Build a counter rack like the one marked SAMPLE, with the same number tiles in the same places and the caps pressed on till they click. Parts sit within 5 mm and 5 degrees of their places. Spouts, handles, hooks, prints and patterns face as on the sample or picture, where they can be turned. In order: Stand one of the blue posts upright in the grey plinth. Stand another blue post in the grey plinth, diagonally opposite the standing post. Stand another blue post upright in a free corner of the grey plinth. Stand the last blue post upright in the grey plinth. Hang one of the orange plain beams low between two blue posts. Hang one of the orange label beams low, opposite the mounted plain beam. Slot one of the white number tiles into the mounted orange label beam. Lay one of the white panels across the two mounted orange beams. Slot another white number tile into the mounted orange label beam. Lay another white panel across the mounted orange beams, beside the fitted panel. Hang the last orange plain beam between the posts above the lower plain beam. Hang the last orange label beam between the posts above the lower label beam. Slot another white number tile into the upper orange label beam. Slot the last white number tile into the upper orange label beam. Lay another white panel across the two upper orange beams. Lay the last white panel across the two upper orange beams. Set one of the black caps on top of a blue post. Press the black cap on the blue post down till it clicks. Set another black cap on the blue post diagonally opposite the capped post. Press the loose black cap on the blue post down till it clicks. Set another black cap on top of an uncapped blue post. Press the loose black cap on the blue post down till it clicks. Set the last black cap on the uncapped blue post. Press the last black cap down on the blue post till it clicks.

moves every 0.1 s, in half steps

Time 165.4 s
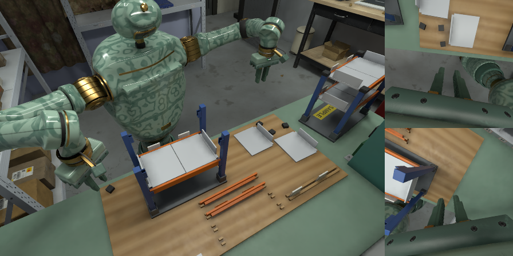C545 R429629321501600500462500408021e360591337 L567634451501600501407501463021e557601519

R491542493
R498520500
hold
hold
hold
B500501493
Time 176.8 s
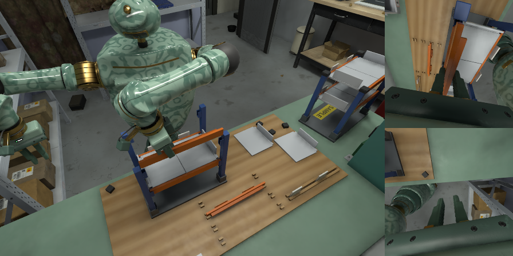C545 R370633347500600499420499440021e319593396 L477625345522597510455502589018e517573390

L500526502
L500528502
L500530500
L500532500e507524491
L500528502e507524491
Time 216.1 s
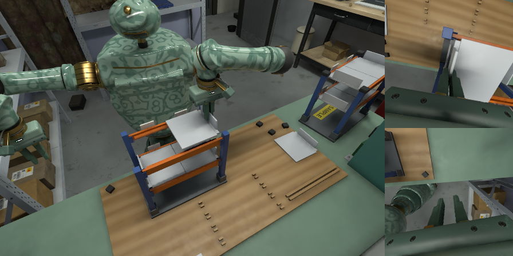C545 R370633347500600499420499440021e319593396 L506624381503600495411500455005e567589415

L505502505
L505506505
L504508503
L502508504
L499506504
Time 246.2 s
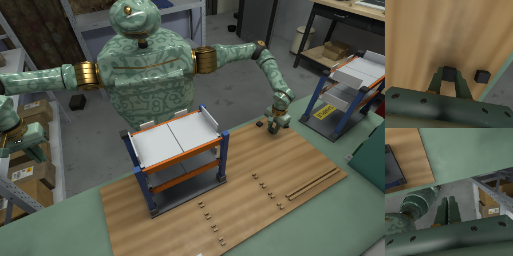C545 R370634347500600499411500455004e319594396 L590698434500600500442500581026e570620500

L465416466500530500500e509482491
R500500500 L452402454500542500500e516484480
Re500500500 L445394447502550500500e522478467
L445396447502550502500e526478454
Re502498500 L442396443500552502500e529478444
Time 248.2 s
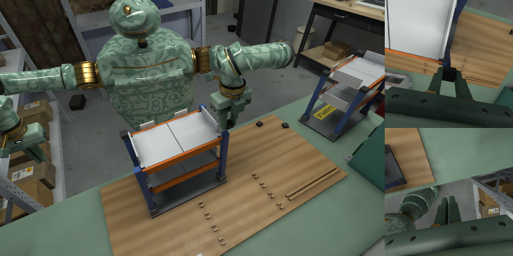C545 R370634347500600499411500455004e319593396 L521619366501600500588499547026e567585418

hold
L500504500
L502500500500500502500
hold
L500500502
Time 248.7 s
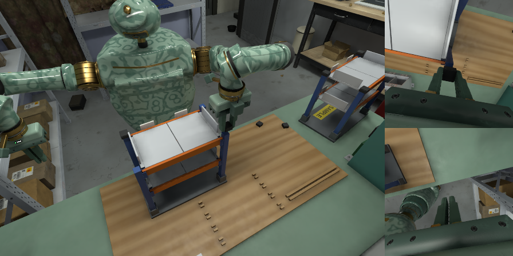C545 R370634347500600499411500455004e319593397 L520620365500600500589500546026e567586417

hold
L498504502500500498500
L499510504
L499518504
L499522504
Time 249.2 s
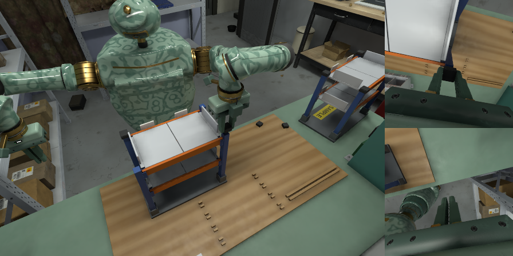C545 R370634347500600499411500455004e319593397 L520623366501600500589499546026e567587417

L498522502
L498518502
L500514502
L500510500
hold
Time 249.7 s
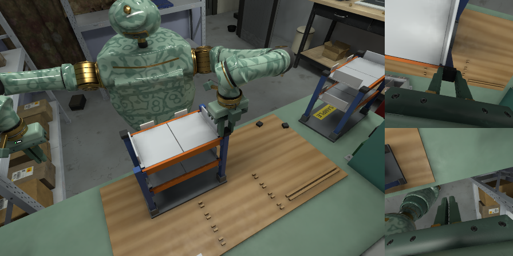C545 R370634347500600499411500455004e319593397 L520627366501600500589499546026e568590417

hold
hold
L500504502
L500508502500500500510
hold
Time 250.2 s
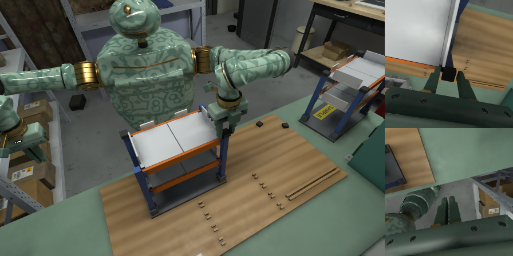C545 R370634347500600499411500455004e319593397 L520629366501600500589499546036e568591417

L500502500
hold
L500496502
L500478502
L500462500
L498470500
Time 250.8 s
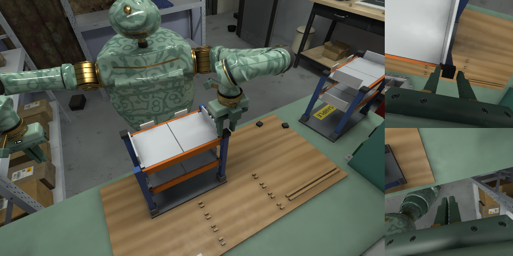C545 R370634347500600499411500455004e319593397 L520625366501600500589499546036e568588417

L498488502
hold
hold
L500500500500500500471
hold
hold
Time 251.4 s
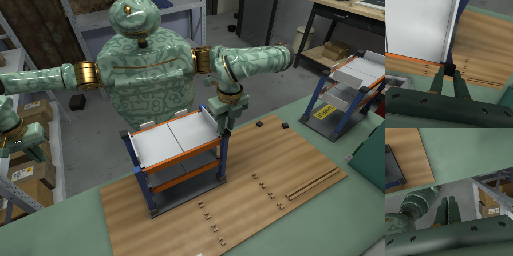C545 R370634347500600499411500455004e319593397 L520623366501600500589499546006e567587417

hold
L500500502
L500508502
L500518502
L500522500
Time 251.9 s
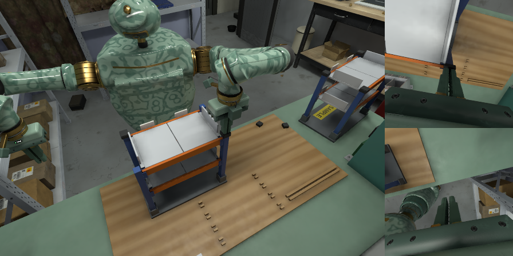C545 R370634347500600499411500455004e319593397 L520625366501600500589499546004e568589417

L500522500
L502526500
L504526499
L502528500
hold
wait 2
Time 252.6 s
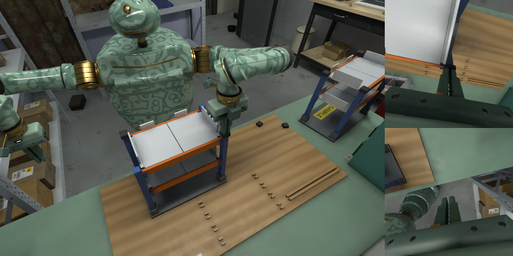C545 R370634347500600499411500455004e319593397 L519626366501600499589500546004e568589417

L504514499
L504498499
L500482500500500500500
L497462504
L504442512498496500500
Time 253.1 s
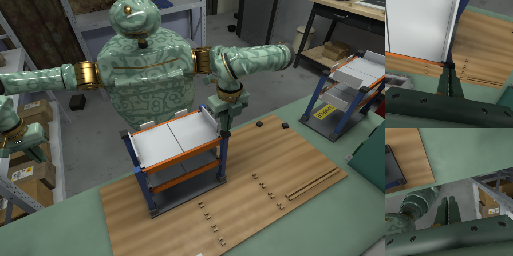C545 R370634347500600499411500455004e319594396 L519620366501600499589499546004e567586417

L516440518498492500540
L541480535500484500540
L564528554500476500529
L577558567500472500500
L580568572500470500500
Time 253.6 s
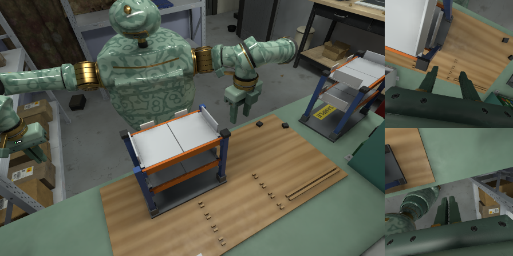C545 R370634347500600499411500455004e319594397 L534623379501600498578500562047e575588431

L580572572502468500500
L580574572502468500500
L582574572502468500500
L582572572502468500500
L580572572502468498500
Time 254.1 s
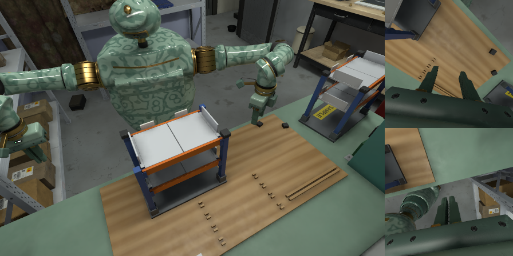C545 R370634347500600499411500455004e319594397 L556643398501600500557500582047e583604460

L580572570500470498500
L580572570500470500500
L582574572500468500500
L582574572502468500500
L582572572502468498500e470522577
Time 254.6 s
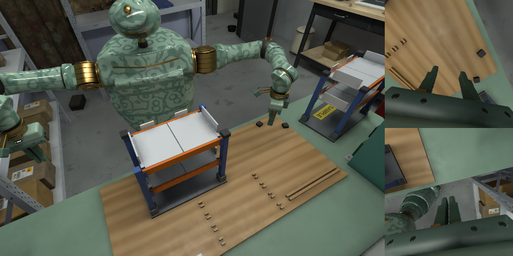C545 R370634347500600499411500455004e319594397 L575661415500600500534500594047e577612487

L580572570500468498500e470524564
L580572570500468498500e471522554
L582574572500468500500e474518546
L582574570500470500500e480516533
L581570568500470498500e485518522
